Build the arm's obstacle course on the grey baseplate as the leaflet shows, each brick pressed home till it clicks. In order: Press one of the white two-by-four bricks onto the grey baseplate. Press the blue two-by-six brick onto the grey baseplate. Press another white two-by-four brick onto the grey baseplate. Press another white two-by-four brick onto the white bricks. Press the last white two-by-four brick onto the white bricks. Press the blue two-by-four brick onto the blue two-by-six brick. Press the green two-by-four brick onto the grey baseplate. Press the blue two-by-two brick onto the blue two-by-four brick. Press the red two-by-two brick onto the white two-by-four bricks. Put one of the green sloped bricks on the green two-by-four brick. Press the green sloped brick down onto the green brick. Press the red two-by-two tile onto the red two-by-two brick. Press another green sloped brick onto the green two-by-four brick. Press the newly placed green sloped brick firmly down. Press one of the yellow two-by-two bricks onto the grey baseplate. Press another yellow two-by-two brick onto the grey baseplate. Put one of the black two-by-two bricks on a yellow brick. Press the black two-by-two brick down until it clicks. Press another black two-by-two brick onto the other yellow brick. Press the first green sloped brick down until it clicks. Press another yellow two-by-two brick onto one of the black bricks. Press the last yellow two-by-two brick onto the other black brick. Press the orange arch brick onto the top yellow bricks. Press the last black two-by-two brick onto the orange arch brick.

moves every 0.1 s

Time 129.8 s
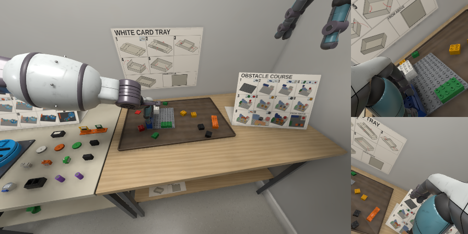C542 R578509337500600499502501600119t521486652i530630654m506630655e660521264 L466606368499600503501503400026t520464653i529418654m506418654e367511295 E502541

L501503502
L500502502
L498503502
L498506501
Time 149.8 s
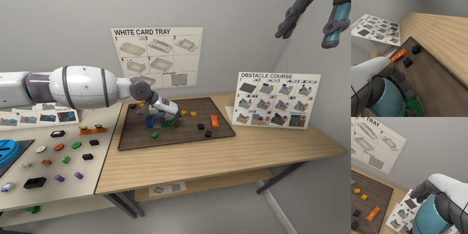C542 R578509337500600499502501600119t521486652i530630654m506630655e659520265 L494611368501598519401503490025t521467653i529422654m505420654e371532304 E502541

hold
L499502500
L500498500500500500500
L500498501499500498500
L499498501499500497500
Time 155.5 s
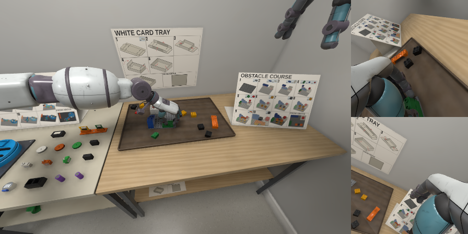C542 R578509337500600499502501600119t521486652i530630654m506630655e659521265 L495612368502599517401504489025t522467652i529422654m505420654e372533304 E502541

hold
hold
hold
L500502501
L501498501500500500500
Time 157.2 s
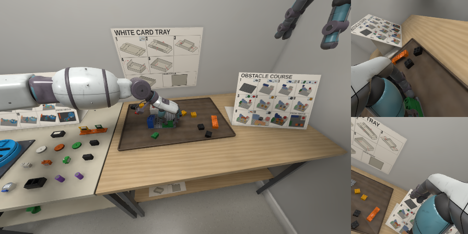C542 R578509337500600499502501600119t521486652i530630654m506630655e659521264 L495612368503599515401505489025t522467653i529422654m505420654e372534304 E502541

L503503498
L504503500
L504503502e505498504
L502504503
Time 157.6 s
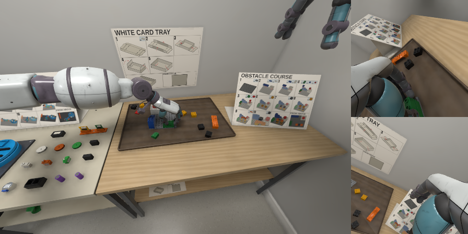C542 R578509337500600499502501600119t521486652i530630654m506630655e660521265 L496612368503599515401505489025t522467653i529422654m505420654e373533305 E502541

L500507502
L497510500
L497513500
L498515501
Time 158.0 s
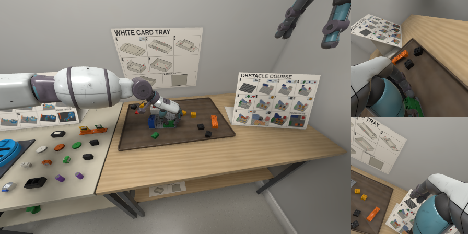C542 R578509337500600499502501600119t521486652i530630654m506630655e659521265 L496612369503599515401505489025t522467652i529422654m505420654e373533305 E502541

L498516501
L498515501
L498511501
L498508501
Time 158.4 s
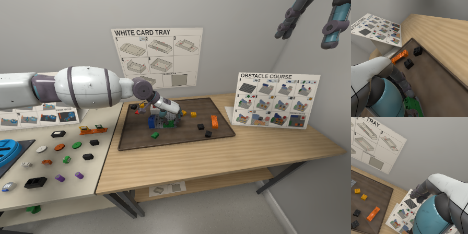C542 R578509337500600499502501600119t521486652i530630654m506630655e659521265 L496612369502599515401504489025t522467652i529422654m505420654e373533305 E502541

L497507501
hold
L498507501
hold
L498506501t501480495i500514496m501507498
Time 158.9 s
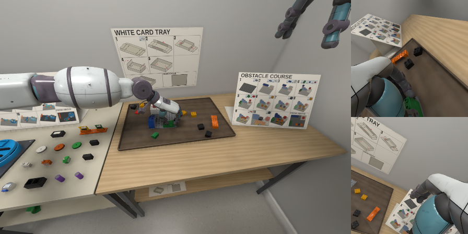C542 R578509337500600499502501600119t521486652i530630654m506630655e659521265 L496612368503599515401505489025t522467652i529421654m505420654e373533305 E502541

L498504501t500493499i500505499m500502500
L498501501t500501500i500499500m500499500
L498500500
hold
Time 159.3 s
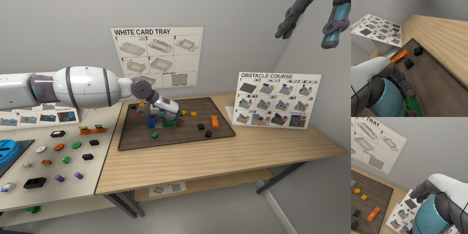C542 R578509337500600499502501600119t521486652i530630654m506630655e659520264 L495611368503599515401505489029t522469653i529419655m505418654e372533304 E502541

Lt500501500i500500499m500499500
Lt500502500i500497500m500497500
L500499500t500507500i500491500m500492500
L500496500e502495501
L501489500t500503500m500496500e502492501
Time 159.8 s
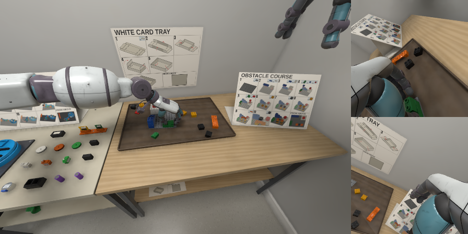C542 R578509337500600499502501600119t521486652i530630654m506630655e659520264 L495611368503599515401505489042t522474653i529412655m505411654e372533304 E502541

L503482501499500500500t500499500e502491501
L510481503495501498500e508497506
L517484505491501496500
L517497505490501496500
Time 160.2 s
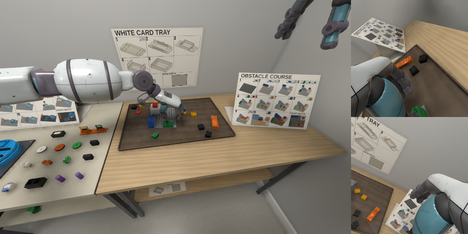C542 R578509337500600499502501600119t521486652i530630654m506630655e660521265 L499604369506599508401507490043t522473653i529410655m505410654e375532307 E502541

L513507505493500497500
L506511503496500499500
L501511500
L500510499
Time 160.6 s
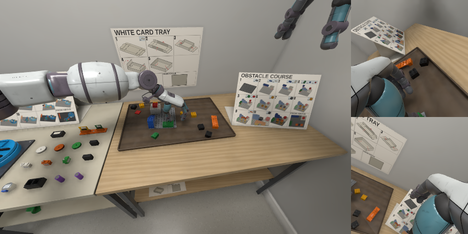C542 R578509337500600499502501600119t521486652i530630654m506630655e659521264 L503607370508600501401508490042t522473653i529410655m505410654e379536309 E502541

L500513499t499501501
L500515501
L500519501e501506501
L500519501
